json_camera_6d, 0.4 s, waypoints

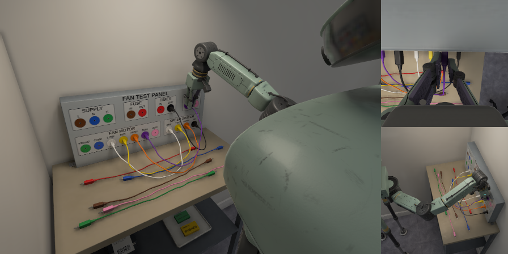R 2 -109 910, -23 72 65, 83 -20 51, 13. Base. Camera 529, 7 -89 -46
{"arm": {"position": [0.002, -0.109, 0.910], "rotation": [-0.500, -0.664, 0.556, 0.835, -0.198, 0.514], "gripper": 0.013}, "base": [0.000, 0.000, 0.000]}

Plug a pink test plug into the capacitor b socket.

{"arm": {"position": [0.002, -0.112, 0.907], "rotation": [-0.497, -0.662, 0.561, 0.837, -0.195, 0.512], "gripper": 0.028}, "base": [0.000, 0.000, 0.000]}
